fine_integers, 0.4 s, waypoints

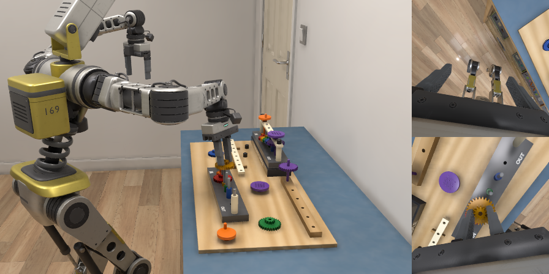R 281 -441 119, 1 -18 -98, -100 -6 0, 25. L 387 116 290, 0 0 -100, 0 -100 0, 110. Base. Camera -598 -1260 610, 66 67 -33, 71 -70 -1
28101,-44058,11901,21984,-20645,1986,2525,38681,11558,29031,31414,26,11,11000,0,0,0

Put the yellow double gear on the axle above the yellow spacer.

28075,-44054,11151,21980,-20647,1995,25,38679,11561,29032,31413,27,11,11000,-2,-4,3
